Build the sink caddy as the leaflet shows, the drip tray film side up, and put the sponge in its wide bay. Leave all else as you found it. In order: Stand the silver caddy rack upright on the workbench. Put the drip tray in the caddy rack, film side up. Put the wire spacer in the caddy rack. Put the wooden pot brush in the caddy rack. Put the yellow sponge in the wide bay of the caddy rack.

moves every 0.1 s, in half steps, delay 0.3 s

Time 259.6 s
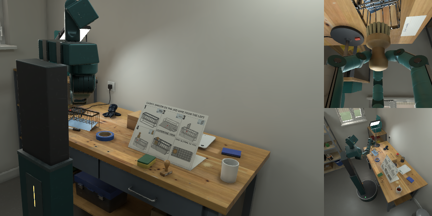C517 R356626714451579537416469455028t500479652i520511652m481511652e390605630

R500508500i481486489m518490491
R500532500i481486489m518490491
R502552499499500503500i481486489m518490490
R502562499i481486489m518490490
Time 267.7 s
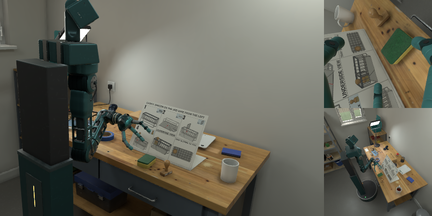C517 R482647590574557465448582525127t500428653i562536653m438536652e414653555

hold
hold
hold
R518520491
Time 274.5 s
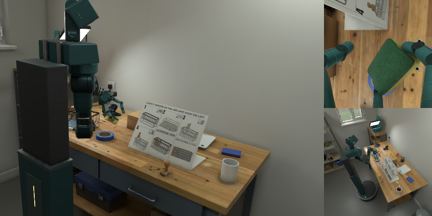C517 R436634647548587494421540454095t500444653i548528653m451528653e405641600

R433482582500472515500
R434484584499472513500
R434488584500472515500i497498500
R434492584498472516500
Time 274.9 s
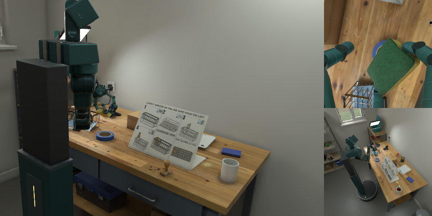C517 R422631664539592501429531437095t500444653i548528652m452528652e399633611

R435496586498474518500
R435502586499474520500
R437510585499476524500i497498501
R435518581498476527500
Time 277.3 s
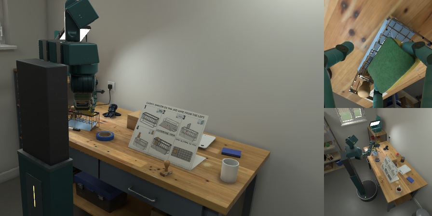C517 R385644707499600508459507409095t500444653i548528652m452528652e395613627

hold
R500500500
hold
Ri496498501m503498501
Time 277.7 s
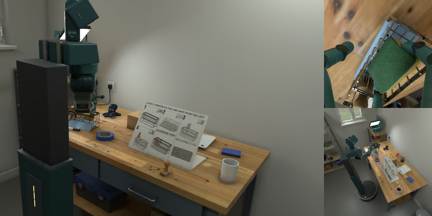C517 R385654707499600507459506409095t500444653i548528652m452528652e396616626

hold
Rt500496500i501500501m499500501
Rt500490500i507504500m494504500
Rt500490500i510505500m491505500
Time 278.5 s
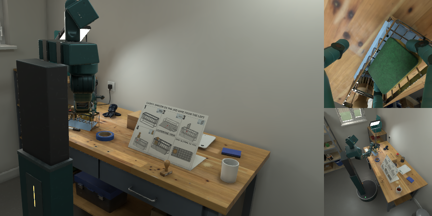C517 R385654707499600508459507409113t500435653i556532653m444532653e396616625

hold
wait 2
R500478500
R500452500
R501432497
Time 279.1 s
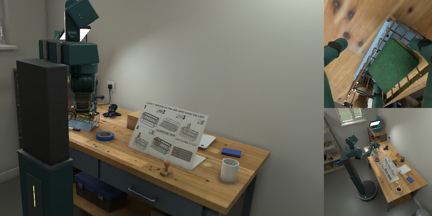C517 R385654707499600508459507409118t500433653i558534652m442534652e396616625

R503428490
R503424481
R507422469
R510426453
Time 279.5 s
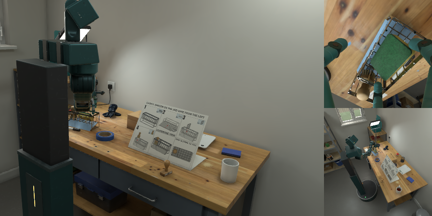C517 R385644707499600508459507409118t500433653i558534652m442534652e395614627

R513430439
R514436426
R516442425
R511464451
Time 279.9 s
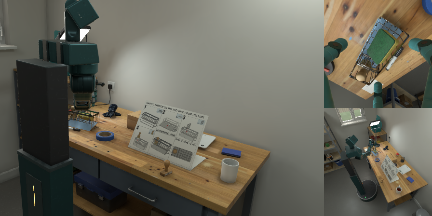C517 R387629699499600509459507409118t500433653i558534652m442534652e395612628

R505486481
hold
hold
hold
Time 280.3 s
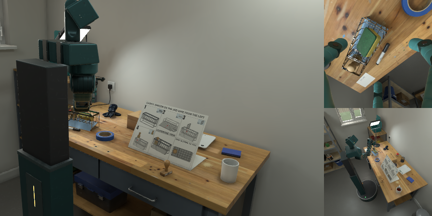C517 R389619687499600509459507409118t500433653i558534652m442534652e395614626

hold
R499500498
hold
hold
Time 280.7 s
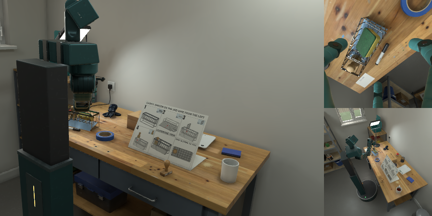C517 R389619688499600508459507409118t500433653i558534652m442534652e394614627

hold
hold
hold
hold
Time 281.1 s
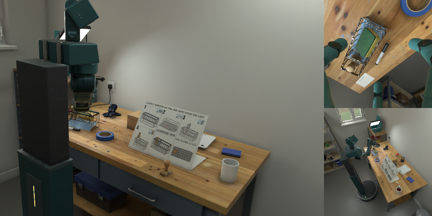C517 R389619687499600508459507409118t500433653i558534652m442534652e394614627

hold
hold
hold
hold
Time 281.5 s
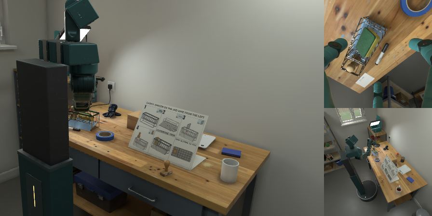C517 R389619687499600508459507409118t500433653i558534652m442534652e394614627

done
